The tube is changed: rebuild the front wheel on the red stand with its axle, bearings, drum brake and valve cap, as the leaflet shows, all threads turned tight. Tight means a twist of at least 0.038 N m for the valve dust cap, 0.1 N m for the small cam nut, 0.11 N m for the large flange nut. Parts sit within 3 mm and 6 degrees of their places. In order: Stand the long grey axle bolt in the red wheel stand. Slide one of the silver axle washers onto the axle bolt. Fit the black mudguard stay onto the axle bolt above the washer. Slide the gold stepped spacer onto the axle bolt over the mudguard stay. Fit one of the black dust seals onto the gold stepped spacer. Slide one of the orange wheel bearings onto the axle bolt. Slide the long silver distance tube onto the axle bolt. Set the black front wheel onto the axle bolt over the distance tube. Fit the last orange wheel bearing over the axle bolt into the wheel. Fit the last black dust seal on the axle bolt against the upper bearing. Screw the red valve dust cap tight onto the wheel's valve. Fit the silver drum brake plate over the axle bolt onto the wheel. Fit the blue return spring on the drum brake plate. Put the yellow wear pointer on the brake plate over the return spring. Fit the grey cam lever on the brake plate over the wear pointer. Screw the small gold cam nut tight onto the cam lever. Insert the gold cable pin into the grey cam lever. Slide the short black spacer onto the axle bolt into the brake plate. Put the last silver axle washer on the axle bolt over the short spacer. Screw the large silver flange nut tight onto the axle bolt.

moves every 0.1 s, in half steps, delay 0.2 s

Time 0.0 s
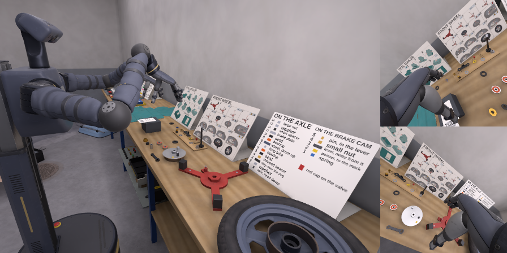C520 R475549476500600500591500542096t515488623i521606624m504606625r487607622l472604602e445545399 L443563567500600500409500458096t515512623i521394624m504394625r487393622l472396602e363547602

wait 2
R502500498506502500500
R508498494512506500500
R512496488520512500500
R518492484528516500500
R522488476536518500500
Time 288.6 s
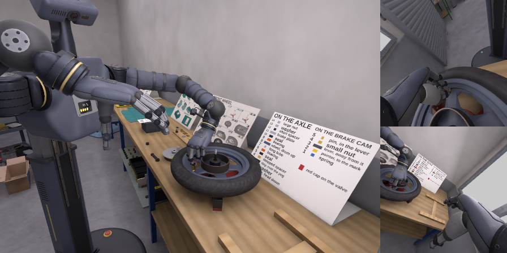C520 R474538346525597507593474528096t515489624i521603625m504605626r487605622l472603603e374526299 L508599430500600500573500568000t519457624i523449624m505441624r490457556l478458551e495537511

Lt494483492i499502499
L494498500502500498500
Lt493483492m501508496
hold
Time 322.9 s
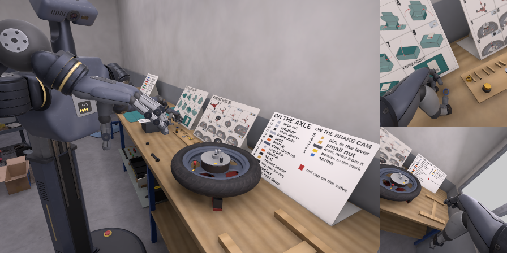C520 R474538346525597507593474527096t515489624i521603625m504605626r487605622l472603603e374526299 L479626606515595473409503459018t517476606i517430607m506457574r490459565l478461559e398577551

L502522500
L498514500
L498508500
hold
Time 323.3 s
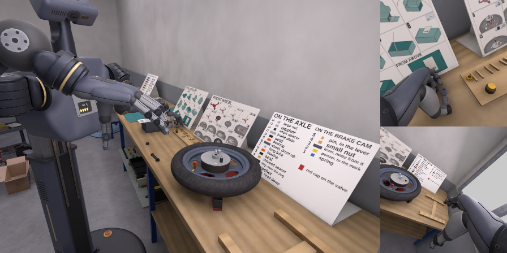C520 R474538346525597507593474527096t515489624i521603625m504605626r487605622l472603603e374526299 L480630606515595473409503459018t517476606i517430607m506457574r490459565l478461559e400578551

hold
hold
L500502500
hold
hold
L502504500t501501501
hold
L500504500t500501501
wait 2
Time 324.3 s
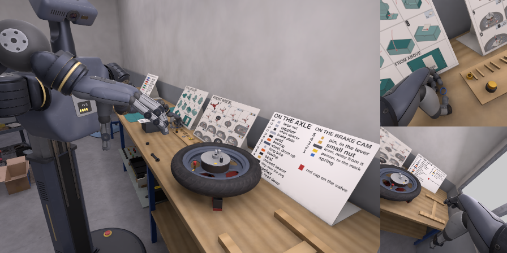C520 R474538346525597507593474527096t515489624i521603625m504605626r487605622l472603603e374526299 L480631607515595473409502458018t517476606i517430607m506457574r490459565l478461559e400578551

L500506500
hold
Lt500501502
hold
L500508498
L500508498
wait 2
Lt500496501i500504501
Lt500495500
Li500505500
Li501505500
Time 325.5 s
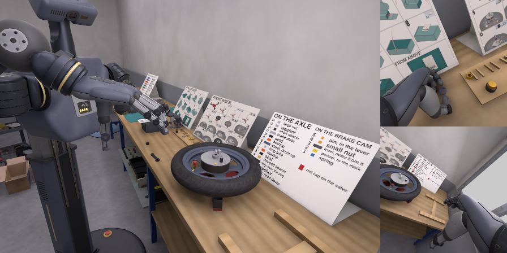C520 R474538346525597507593474527096t515489624i521603625m504605626r487605622l472603603e374526299 L480631606515595473409502458015t517474606i517433608m506457574r490459565l478461559e400578551

Li501505500
Lt500498501i501505500
Lt500497501i500505500
Lt500496501i500505500
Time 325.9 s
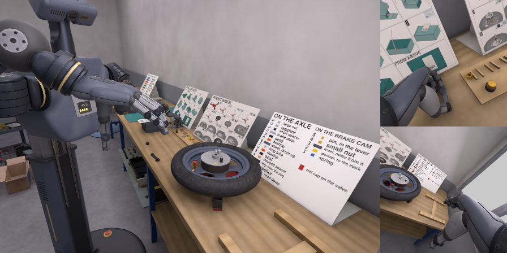C520 R474538346525597507593474527096t515489624i521603625m504605626r487605622l472603603e374526299 L480631606515595473409502458009t518472606i518439608m506457574r490459565l478461559e400578551

Lt500499500i500502499
Lt500497498i501503497m500500497r500500498l501500498
Lr500500497
Lt500496499i501505498m500500497l501499497
Lm500500497r500500497
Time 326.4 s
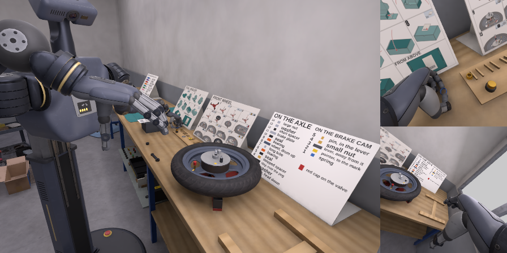C520 R474538346525597507593474527096t515489624i521603625m504605626r487605622l472603603e374526299 L480631606515595473409502458007t518470606i518440608m506457573r490459564l479461558e400578551

Lm500500497l500500498
Lt499498499m500500497r500500497l500500498
L502504500
L502488500m500500497r499499497l500499498
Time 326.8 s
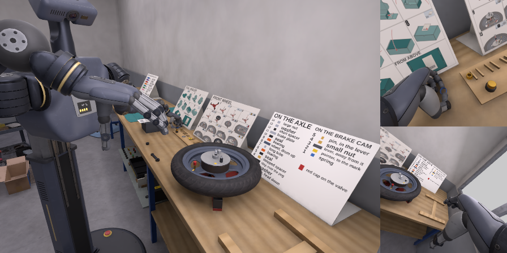C520 R474538346525597507593474527096t515489624i521603625m504605626r487605622l472603603e374526299 L480631606515595473409503458006t519469606i518439608m506456569r490459561l479460555e400578551

L502470496
L506464478500504500500m500499498
L512470456500506500500t499500499i500505498m500499500r500499500
L524474428498510500500m500500501r500500501l500500501
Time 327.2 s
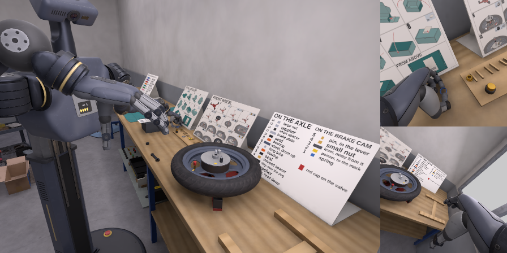C520 R474538346525597507593474527096t515489624i521603625m504605626r487605622l472603603e374526299 L481626604514595473409502459006t518469606i518439609m506456565r490459558l478459553e398577551

L532474404498514500500m500500502r500500502
L536474392500516500500i501504498
L538472386500516498500t500498499
L538472384498516498500i501505498l501500500
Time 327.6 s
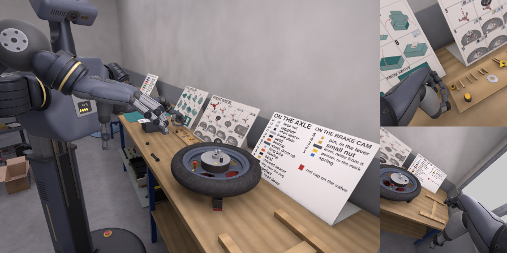C520 R474538346525597507593474527096t515489624i521603625m504605626r487605622l472603603e374526299 L487621585512595472405502468007t517470606i518440609m506456567r490459560l478459554e393578548

L538472384498516500500t500497499m500500499r500500499
L540472384498516500500t500497498l500500499
L540472384498518500500i501506497m500500498r500499498
L538472384500518500500
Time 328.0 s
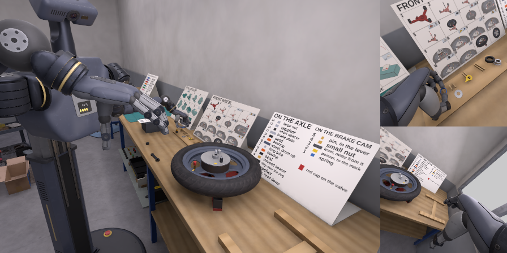C520 R474538346525597507593474527096t515489624i521603625m504605626r487605622l472603603e374526299 L494615563509595471402503478007t518469607i518440609m506456567r490458559l479459554e392580546

L538472384500516500500i501506497l501499499
L538470384498516500500
L538470386498516500500
L540472386498516500500
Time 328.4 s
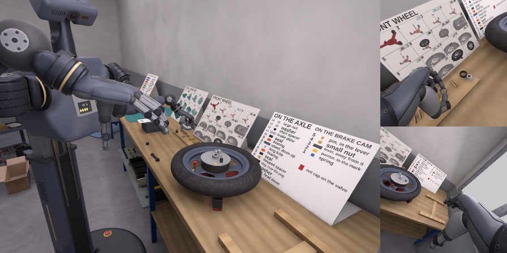C520 R474538346525597507593474527096t515489624i521603625m504605626r487605622l472603603e374526299 L503609537505595470400502491006t518469607i518440609m506456565r490458558l478459553e399581548

L538472384498516500500
L538472384500516498500
L538472384500516498500
L538470384498516500500
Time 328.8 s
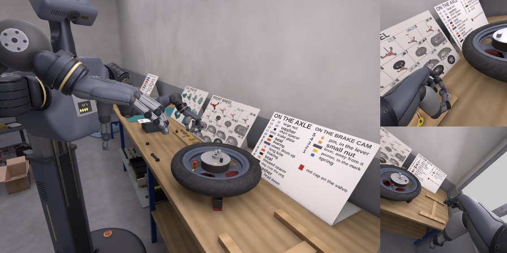C520 R474538346525597507593474527096t515489624i521603625m504605626r487605622l472603603e374526299 L512602508501595469400503504006t518469607i518440609m506456565r490458558l479458552e415582550

L538470384498518500500
L540472384500518500500
L540472384500516500500
L538470384498516500500
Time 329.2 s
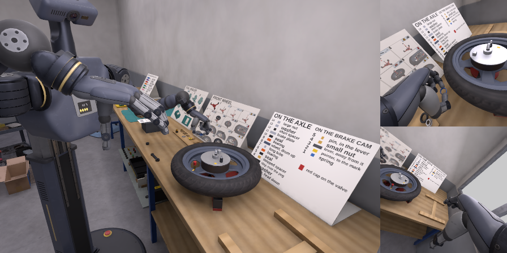C520 R474538346525597507593474527096t515489624i521603625m504605626r487605622l472603603e374526299 L519597486497595469401502516006t518469607i518440609m506456565r490458558l479458552e438580547

L538470384498516500500
L538472382498516498500
L538476384498516498500
L536492392498512500500
